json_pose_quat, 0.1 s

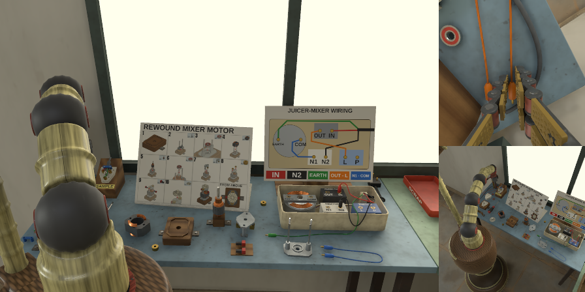R 438 684 19, 1 0 -100, -8 100 0, 10. Base. Camera -227 -553 792, 70 57 -44, 63 -78 -2
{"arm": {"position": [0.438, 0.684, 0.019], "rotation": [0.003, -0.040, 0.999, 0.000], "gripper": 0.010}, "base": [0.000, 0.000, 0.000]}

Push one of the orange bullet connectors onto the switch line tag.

{"arm": {"position": [0.437, 0.683, 0.021], "rotation": [0.004, -0.040, 0.999, -0.001], "gripper": 0.000}}
